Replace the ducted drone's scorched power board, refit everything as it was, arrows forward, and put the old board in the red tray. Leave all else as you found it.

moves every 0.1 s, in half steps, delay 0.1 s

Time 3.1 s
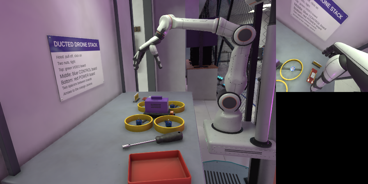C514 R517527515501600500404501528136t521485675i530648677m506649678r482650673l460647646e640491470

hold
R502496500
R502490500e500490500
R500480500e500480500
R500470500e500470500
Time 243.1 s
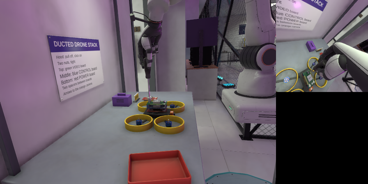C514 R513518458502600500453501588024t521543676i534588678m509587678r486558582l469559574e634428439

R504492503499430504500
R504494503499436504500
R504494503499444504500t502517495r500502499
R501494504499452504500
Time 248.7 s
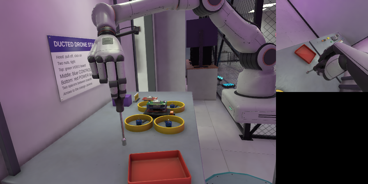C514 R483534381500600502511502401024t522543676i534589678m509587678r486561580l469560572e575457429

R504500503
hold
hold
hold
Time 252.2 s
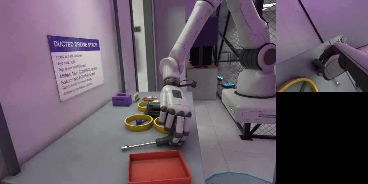C514 R530582386476597494511497401027t521540677i534589678m509588678r485559586l469557578e599438433

Rt501505499i500498499
Rt500502500i500499500m500499500
Rt500499500i500501500m500501500
Rt500498500i500501500
Rt500498500i500502500m500502500
Rt500497500i500503500m500503500
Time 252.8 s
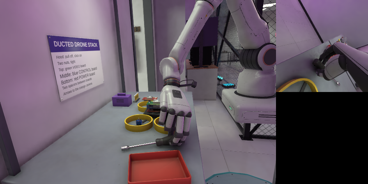C514 R530582386476597494511497401029t521539677i534590678m509589678r485559586l469557578e599438433

Rt500495500i500506500m500507500r500500501l500500501
Rt500493500i500509500m500511500r500498504l500498503
Rt501496499r500498505l501498504
Rr500498504l501498504
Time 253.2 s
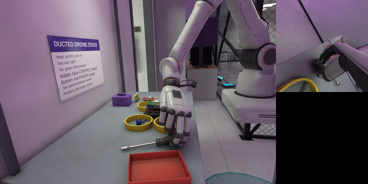C514 R530582386476597494511497401044t521533677i534598678m509598678r486558588l469556580e599438433

Rm500501500r500500503l501500502
Rr500500503l501500502
Rl501500502
Rr500500502
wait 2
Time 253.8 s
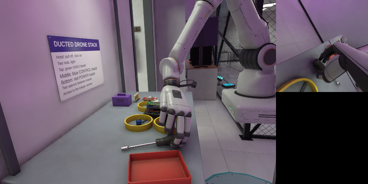C514 R530582386476597494511497401047t522532676i534601679m509601678r486557594l470555584e599438433

R500486502
R496468501t500502500i500496499m500497500
R494442501t500504500m500496500
R494424501m500496500
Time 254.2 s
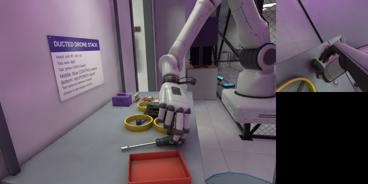C514 R529576386476597494511497401043t522534676i534598678m509598678r486557594l470555584e603436433

R493408505498508498500t500501500m500499500l500501500
R494404511499518494500t500504499i499497500m500498499r500500497l500501498
R490420520497532487500t500499500i500501500m499500500r500501500l500501500
R486442528495546483500t500503500i500499500m500498500r500500499l501500500
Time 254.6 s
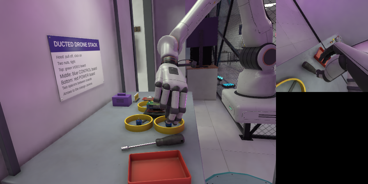C514 R528558388478597496501496400037t522537676i533595678m509596677r486557592l470556583e613432435

R485460534496552481500t499499501i500501501m500500501r500500502l501500502
R485466534495552483500t500501500i500499500m500499500r500499500l501500500
R487470534495554485500t500499500m500501500r500500501l500500501
R488472536497556487500
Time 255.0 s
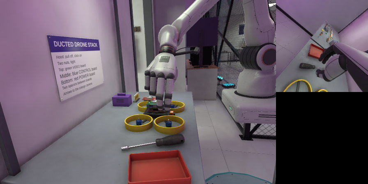C514 R524549395492600498458494410037t522538676i534595678m509595678r486557593l470556584e623429438

R490474537498556491500i500501500
R493474535497556493500
R495478534499554496500
R495480534500552498500
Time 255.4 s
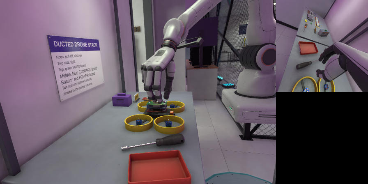C514 R522544403497600497424496436038t522537676i534596678m509596678r486557594l470556585e633428439

R498484530502544500500
R501488525504538501500
R501490523502534500500
R500490520502532500500
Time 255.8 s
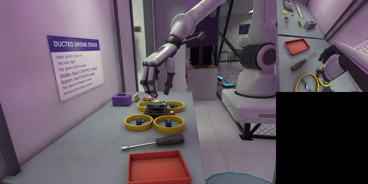C514 R522541409497600498408496462038t522537676i534596678m509596678r486557594l470556585e641428439

R502492521502530500500
R502494521502528500500
R502494521502528500500
R500494518502530500500
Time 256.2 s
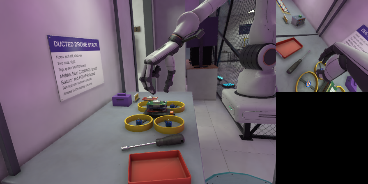C514 R522540413497600499401496484038t522537676i534596678m509596678r486557594l470556585e645428440

R502494521502530500500
R503494523502530498500
R503496523502534498500
R504496527502542500500
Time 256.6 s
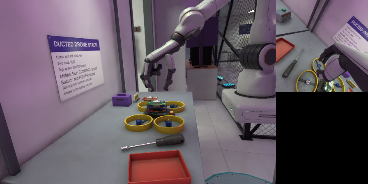C514 R522538417497600499400497508038t522537676i534596678m509596678r486557594l470556585e646428441

R506494532502548500500
R506494538502554498500
R506498538502554498500
R508500539502556498500
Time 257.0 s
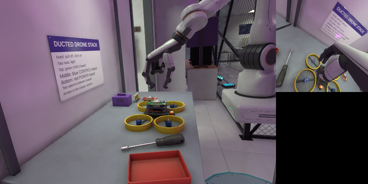C514 R523537425496600500411496545038t522537676i534596678m509596678r486557594l470556585e645428441

R512502539502556498500
R512504539502556498500
R514506540503558496500
R516508540503558496500
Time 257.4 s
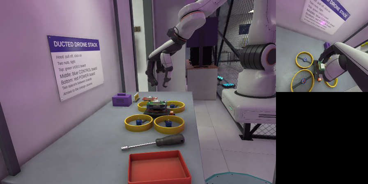C514 R525537434496600502438496579038t522537676i534596678m509596678r486557594l470556585e638428439

R516510540503556496500
R518514541501556496500
R520514539500556498500
R522514541500556498500
